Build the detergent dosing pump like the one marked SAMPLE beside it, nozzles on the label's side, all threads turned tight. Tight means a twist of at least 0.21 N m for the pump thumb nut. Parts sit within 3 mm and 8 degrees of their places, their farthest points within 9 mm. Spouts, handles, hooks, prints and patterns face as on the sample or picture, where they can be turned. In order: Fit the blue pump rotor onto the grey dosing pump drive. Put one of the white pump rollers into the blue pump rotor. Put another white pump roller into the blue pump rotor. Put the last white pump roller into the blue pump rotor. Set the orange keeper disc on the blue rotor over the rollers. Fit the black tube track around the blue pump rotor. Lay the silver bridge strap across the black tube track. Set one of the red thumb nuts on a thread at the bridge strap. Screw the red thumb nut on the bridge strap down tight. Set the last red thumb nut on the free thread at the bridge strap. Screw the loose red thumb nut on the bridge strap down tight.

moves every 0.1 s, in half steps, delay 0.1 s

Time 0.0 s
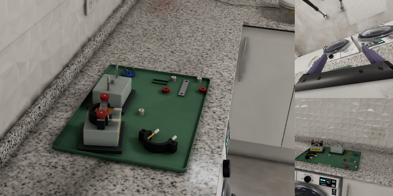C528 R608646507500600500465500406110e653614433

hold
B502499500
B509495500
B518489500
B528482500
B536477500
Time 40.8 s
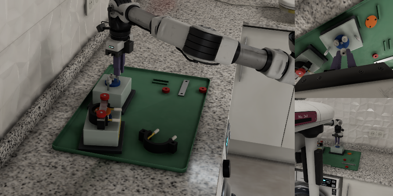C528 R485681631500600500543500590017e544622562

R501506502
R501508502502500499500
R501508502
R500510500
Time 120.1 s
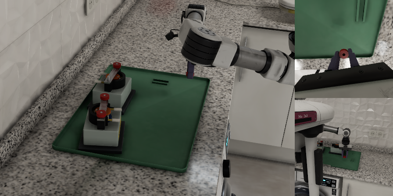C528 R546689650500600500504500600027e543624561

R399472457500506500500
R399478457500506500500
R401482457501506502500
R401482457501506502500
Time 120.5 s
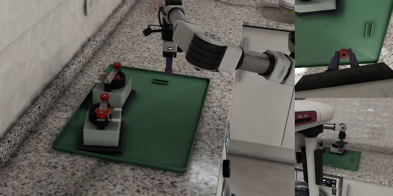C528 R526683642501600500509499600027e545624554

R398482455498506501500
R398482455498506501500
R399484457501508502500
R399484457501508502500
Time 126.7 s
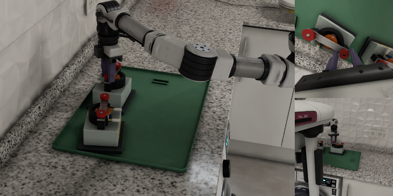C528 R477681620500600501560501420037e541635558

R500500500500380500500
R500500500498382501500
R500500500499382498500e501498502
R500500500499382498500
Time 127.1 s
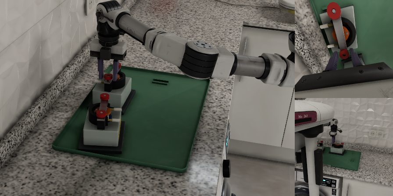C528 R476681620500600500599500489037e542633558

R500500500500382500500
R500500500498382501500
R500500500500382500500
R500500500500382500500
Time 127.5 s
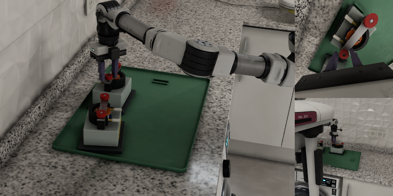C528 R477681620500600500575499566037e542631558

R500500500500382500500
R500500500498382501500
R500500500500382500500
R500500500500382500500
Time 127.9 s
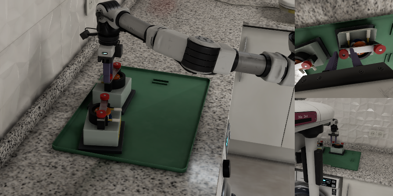C528 R476681620500600501503499600037e543629559

R499500498499380498500
R500500500499382498500
R500500500498382501500
R500500500498382501500
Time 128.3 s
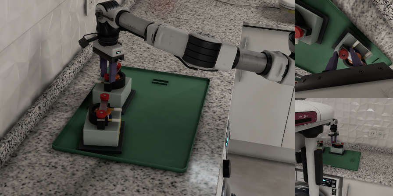C528 R476681620501600501429500570037e543626559

R500500500498382501500
R500500500500382500500
R500500500500382500500
R500498500500388500500
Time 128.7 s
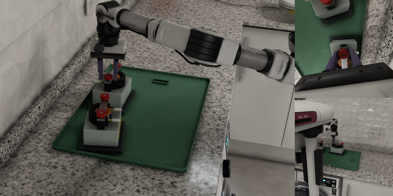C528 R476681620500600501400500496037e544623560

R500500500500426500500
hold
hold
R499500498500500500463
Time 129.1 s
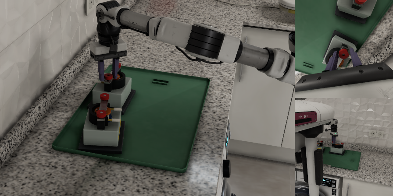C528 R476681620500600501411500455037e545620561

hold
R500500500
hold
hold
hold
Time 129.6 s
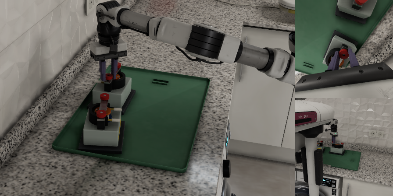C528 R477681620500600501411501455027e545620560

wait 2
R498500501500546500500
R498500501500592500500e495520495
R498500501500616500500
R498500501500618500500
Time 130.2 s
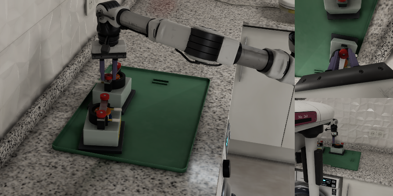C528 R477681620500600501400500492027e544622560

R498500501502618499500
R498498501502620499500
R498498501502620499500
R498498501502620499500
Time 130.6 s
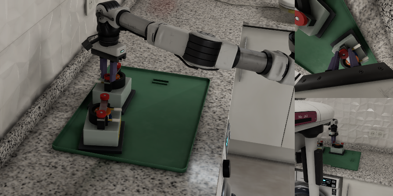C528 R477681620501600500426500567027e543625559

R498498501502618499500
R498498501502618499500
R498498501502620501500
R498498501502620499500
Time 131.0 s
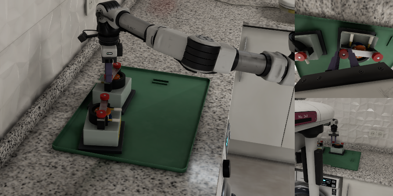C528 R477681620501600500498500600027e543628559

R498498501502620499500
R499498502502618499500
R499498502502618499500
R499498502504620499500
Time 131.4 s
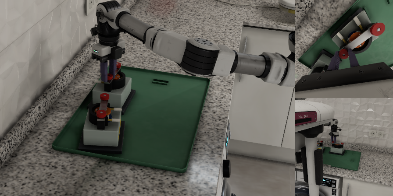C528 R477681620500600500571500570027e542630559

R499498502504620499500
R499498502504620499500
R499498502502620499500
R499498502502620499500
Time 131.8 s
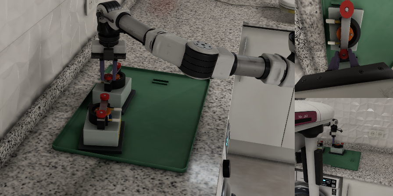C528 R477681620500600500600500495027e542633558

R499498502502618499500
R499498502502618499500
R499498502502620499500
R499498502502620499500
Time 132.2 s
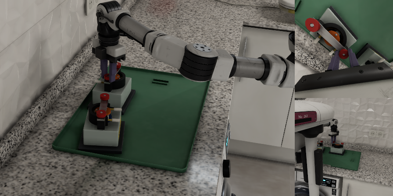C528 R477681620500600501565501424027e542634558

R499498502500620500500
R499496502500620500500
R499496502502620499500
R499496502502612499510
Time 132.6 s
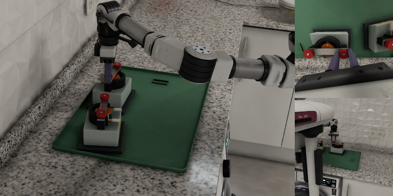C528 R477681620500600501489501401027e541636558

R499496502500574500500
R499496502500532500500
hold
hold
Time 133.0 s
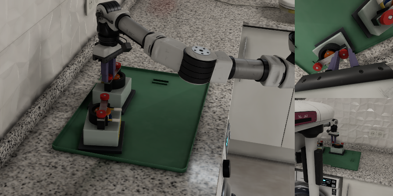C528 R476681620500600501449501414034e541637558

hold
R500500500500492500500
R500500500500454500500
R500500500500412500500
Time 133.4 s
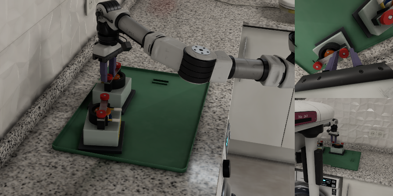C528 R476681620500600501452501412037e541636558

R500500500500388500500
R500502500500382500500
R499502498500382500500
R499500498500382500500
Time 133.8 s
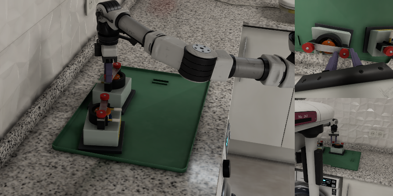C528 R476681620500600501526501404037e541635558

R500498500500382500500
R501500502499382498500e501498502
R500500500499382498500
R500500500500382500500
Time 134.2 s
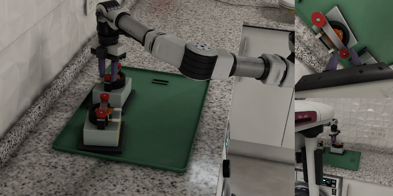C528 R476681620501600501588500453037e541634558

R500500500498382501500
R502500499500382500500
R500500500500382500500
R499500498500380500500
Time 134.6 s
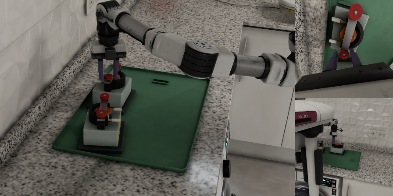C528 R477681620500600501594499533037e542632558

R500500500500380500500
R500500500500382500500
R500500500498382499500
R500500500498382499500
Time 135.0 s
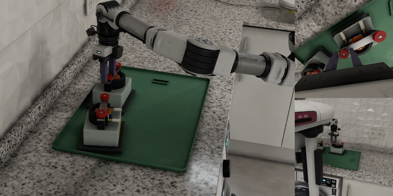C528 R476681620500600501540499592037e542630558

R501500502500382500500
R500500500500382500500
R499500498500382500500
R500498500498382501500
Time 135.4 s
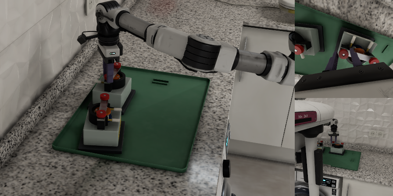C528 R476681620501600501460499592037e543627559

R500500500498382501500
R501500502500382500500e502492501
R499500498500382500500
R499500498500382500500
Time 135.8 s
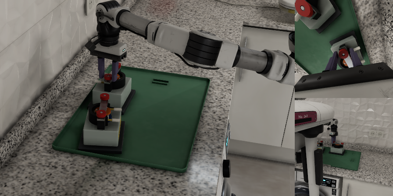C528 R476681620500600501406500533037e543625559

R500500500499382498500
R500500500499388498500
R500500500500426500500
hold
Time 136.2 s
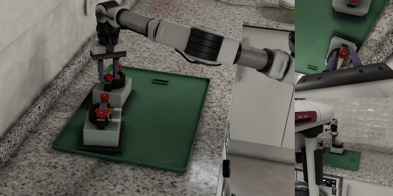C528 R476681620501600501410501457037e544622560

hold
R500500500500500500463
hold
hold
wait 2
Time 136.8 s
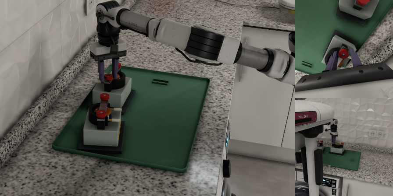C528 R476681620500600501413501452033e544621560

hold
hold
hold
R500500500500546500500
R500500500500592500500
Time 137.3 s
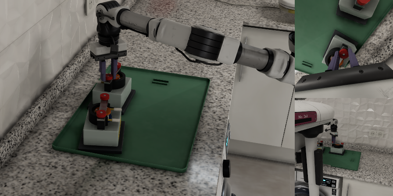C528 R477681620500600501412501453027e544621560

R500500500500616500500
R498500501500618500500
R498498501500618500500
R498498501502618499500
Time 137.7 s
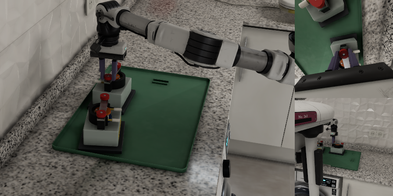C528 R477681620501600501405500530027e544624560

R498498501502618499500
R498498501502618499500
R498498501502618501500
R498498501502620501500
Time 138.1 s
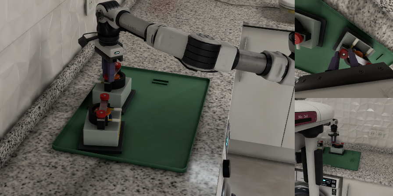C528 R477681620501600500457500590027e543627559

R498498501502620499500
R498498501502618499500
R499498502502618499500
R499498502502618499500
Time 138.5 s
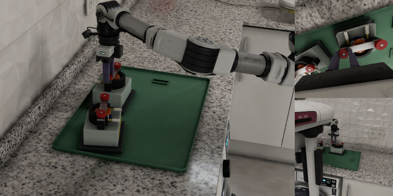C528 R477681620500600500537500593027e542630559

R499498502504618499500
R499498502504618499500
R499498502504620499500
R499498502502620499500
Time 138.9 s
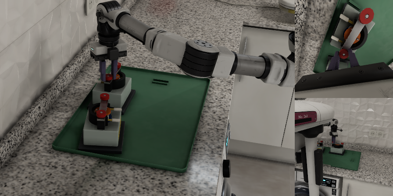C528 R477681620500600500593500537027e542632558

R499498502502620499500
R499498502502618499500
R499498502502618499500
R499498502502618499500
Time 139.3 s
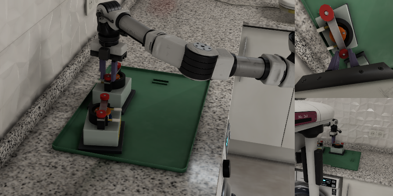C528 R477681620500600500590500456027e542634558

R499498502502620499500
R499496502502620499500
R499496502502618499500
R499496502500618500500
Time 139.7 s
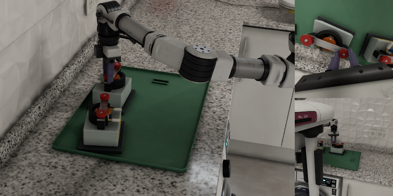C528 R477681620500600501529501404027e541635558

R499496502500618500500
R499496502502612499510
R499496502502574499500
hold
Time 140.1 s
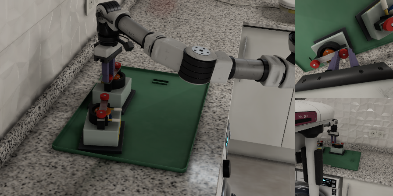C528 R477681620501600501453501412027e541637558

R501498502500506500500
R500500500500492500500
R500500500500454500500
R500500500500412500500
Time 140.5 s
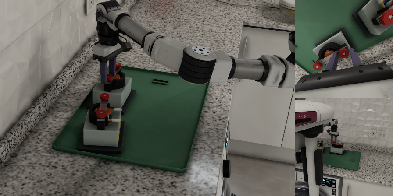C528 R476681620500600501452501412037e541637558

R500500500500388500500
R500500500500382500500
R500500500500382500500
R502500499499382498500
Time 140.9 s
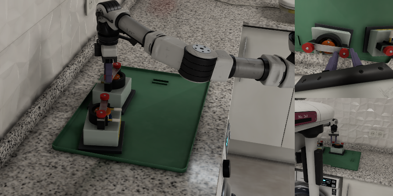C528 R476681620500600501526501403037e541635558

R502500499499382498500e500500500
R500500500500380500500
R500500500498382501500
R500500500500382500500
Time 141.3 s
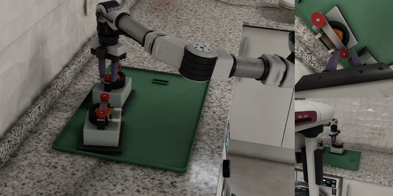C528 R476681620500600501589500454037e541635558

R500500500500382500500
R500500500500382500500
R500500500499382498500
R500500500500382500500
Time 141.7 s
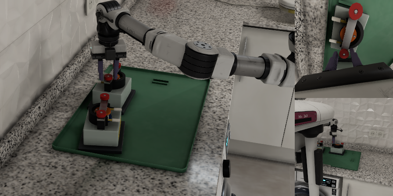C528 R477681620500600501594500533037e542633558

R500500500498380501500
R500500500498382501500
R501500502500382500500
R500500500500382500500
